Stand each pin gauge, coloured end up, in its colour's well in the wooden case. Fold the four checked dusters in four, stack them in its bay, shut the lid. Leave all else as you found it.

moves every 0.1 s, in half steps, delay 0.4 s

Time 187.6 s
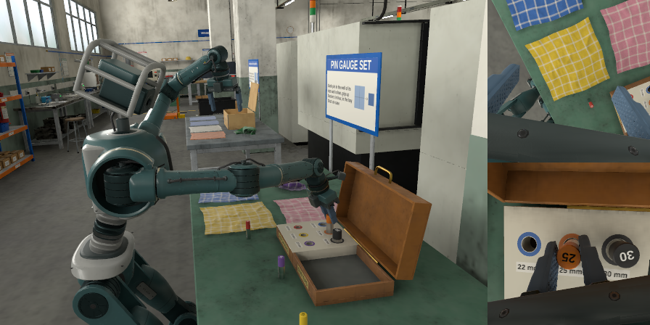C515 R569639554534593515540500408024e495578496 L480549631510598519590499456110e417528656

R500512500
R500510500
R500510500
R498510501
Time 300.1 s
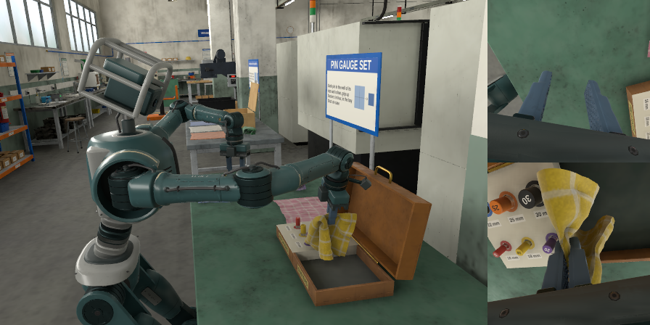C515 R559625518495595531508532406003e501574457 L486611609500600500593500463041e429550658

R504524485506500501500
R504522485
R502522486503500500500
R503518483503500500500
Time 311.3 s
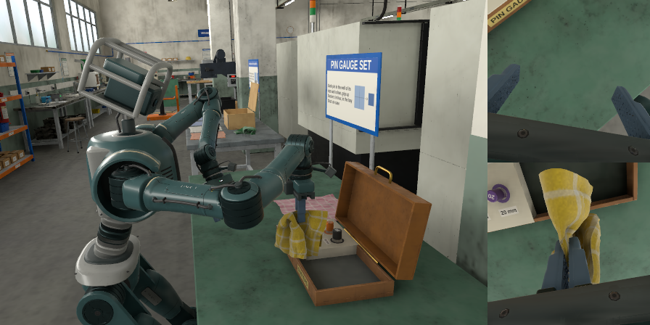C515 R530615501500600503515502401003e493575436 L480626546534588467431500428110e463537628

R430518505510500503500 L490504490500514500500
R431518507510500503500 L491504491500514500500
R431520507510500503500 L489504491500514500500
R432518504510500503500 L489504491500514500500
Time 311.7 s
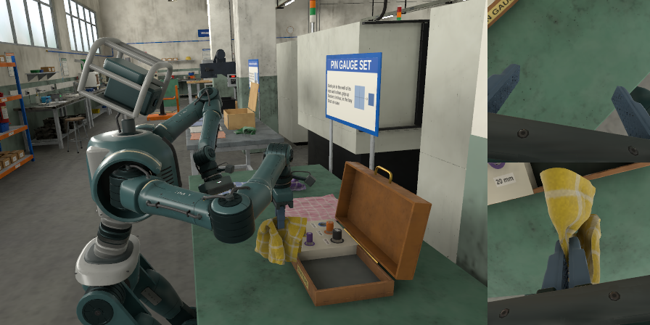C515 R516619502499599510515510402003e488578429 L478627544531588464424500435110e464537627

R432518504511500502500 L490504490500512500500
R431518507511500502500 L491504491500512500500
R431518507511500502500 L490502490500514500500
R436516506510498503500 L490502492501514502500
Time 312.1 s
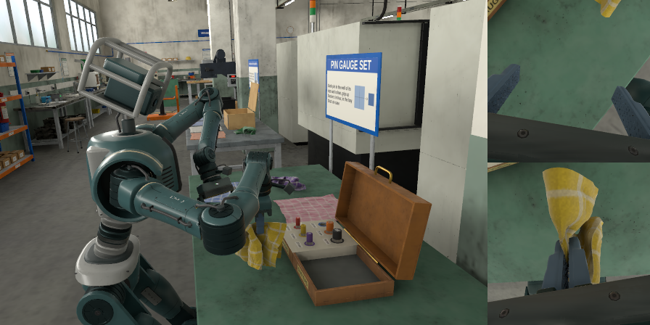C515 R501623503498598517515517403003e483581423 L476627542527588461418500443110e464537626

R460510501 L494502495
R486504500 L499502498500502500500
L500500500
hold
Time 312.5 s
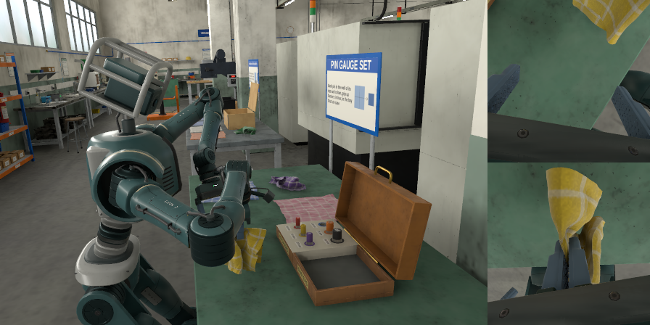C515 R487626505497597525515525404003e478584418 L474628541523588459413500451110e465537625

R500500500
hold
R502504499503500500500
R504514499507500500500
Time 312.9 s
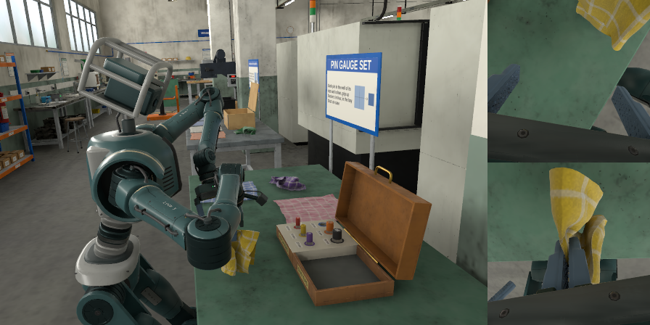C515 R485627505496597525515526404003e478584418 L473628540522588459412500452110e465537625

R509524499510502500500
R509528496511502502500
R509526496511500502500
R508526497513500501500
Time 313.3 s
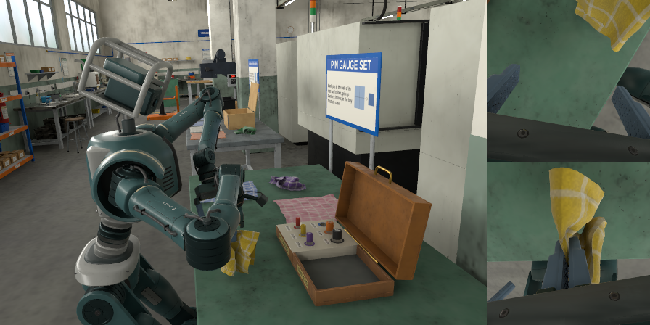C515 R485628505496596527515528405003e477585417 L473628540522588459412500452110e465537625

R513524498511500502500
R523522494508500501500
R530520491506500501500
R534520489504500499500
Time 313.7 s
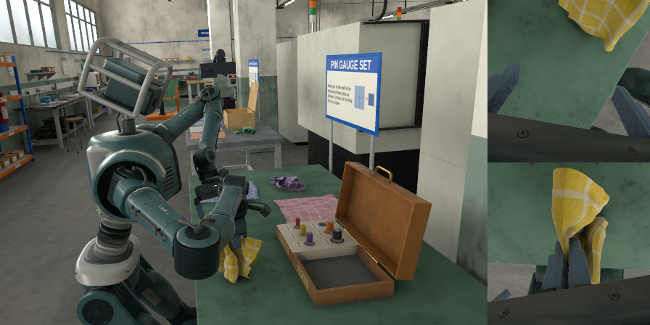C515 R487634504495593535514536408003e471587413 L473628540522588459412500452110e465537625

R535520490504500499500
R535520490506500501500
R531518488
R525516480503500500500
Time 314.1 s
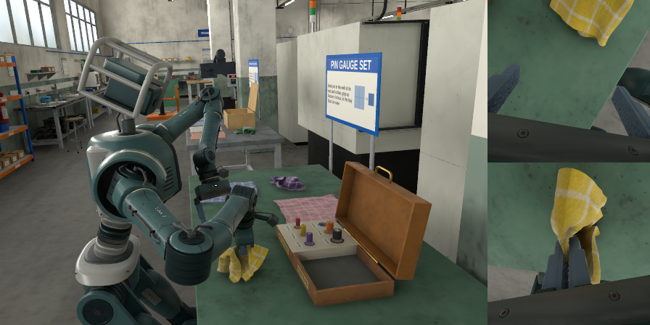C515 R493639503494592540514540410003e469588411 L473628540523588459412500452110e465537625

R520514473
R521514471
R521514471
R521514471
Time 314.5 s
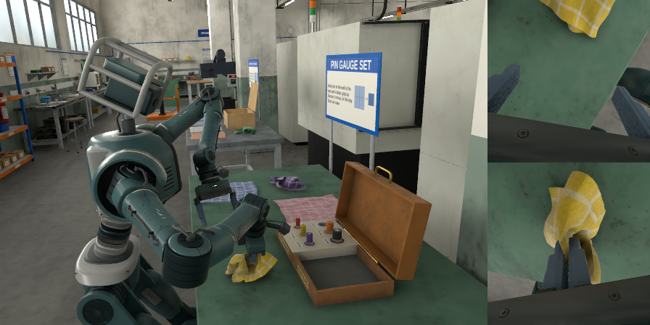C515 R499643499494590542514543411003e468589410 L473628540522588459412500452110e465537625

R521514471503502500500
R521516471
R518516470
R514514468
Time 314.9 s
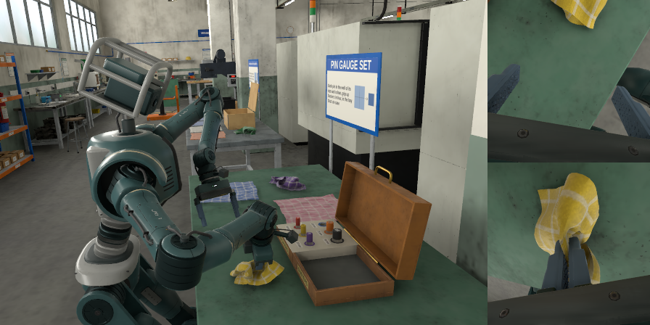C515 R503646493494590543514543411003e465589408 L473628540522588459412500452110e465537625

R510514466
R509514467
R509516467
R508516465
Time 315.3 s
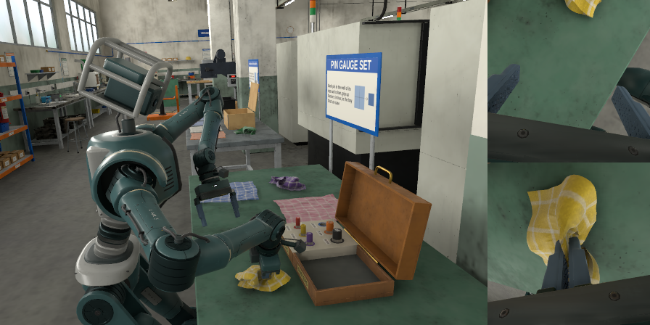C515 R507649487494590544513544411003e462588407 L473628540522588459412500452110e465537625

R509516464
R510516466
R510514469
R505508472
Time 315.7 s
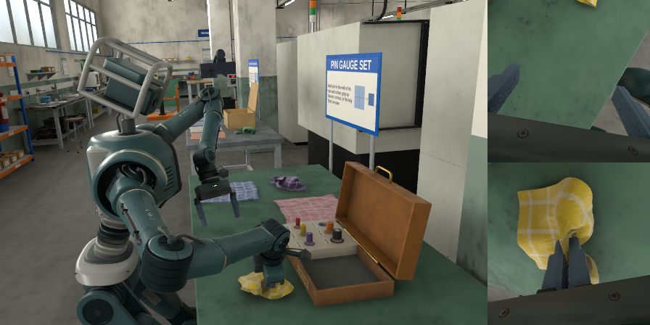C515 R509652479494590544513544411003e459587405 L473628540522588459412500452110e465537625

R504504475
R504502478
R503502481
hold
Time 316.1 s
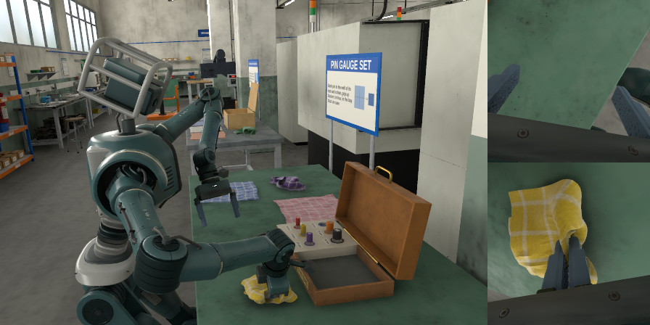C515 R510655472494590544513544411003e457587404 L473628540522588459412500452110e465537625

hold
R500500500
hold
R500500500500500500519
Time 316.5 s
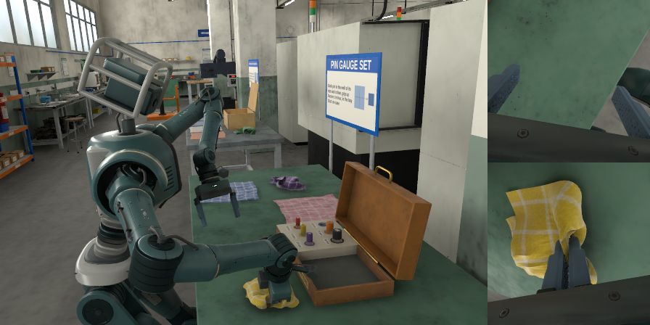C515 R511655469494590544513544411003e455586403 L473628540523588459412500452110e465537625

hold
hold
hold
hold
hold
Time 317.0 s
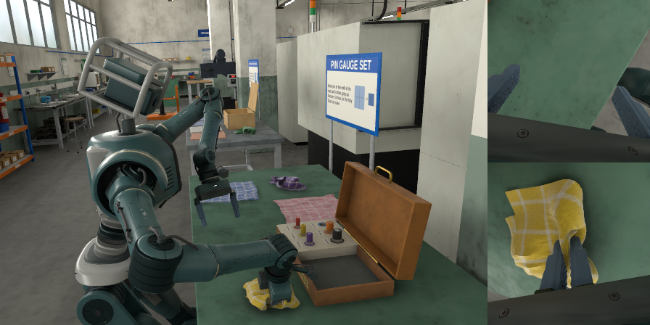C515 R511655469494590544513544411015e455586403 L473628540522588459412500452110e465537625

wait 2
R501484494497498500500
R502466486492498499500
R503456483490500497500
R503458483492500499500
R503458483490500500500
